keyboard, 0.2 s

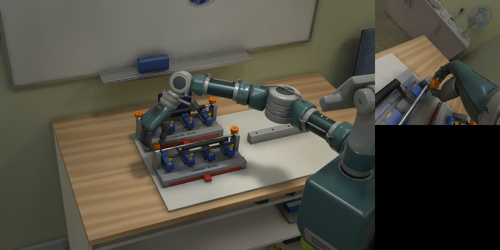R -58 1078 1329, 1 100 0, -83 1 -56, 19, tips 15 30 124, 24 64 126, 6 62 125, -9 40 61, -21 39 55. Camera 1197, 3 60 80, 100 -4 0

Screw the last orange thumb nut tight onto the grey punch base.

> d1 e16 x15 thumb 0 2 0 ring 0 0 -1 little 0 1 -2
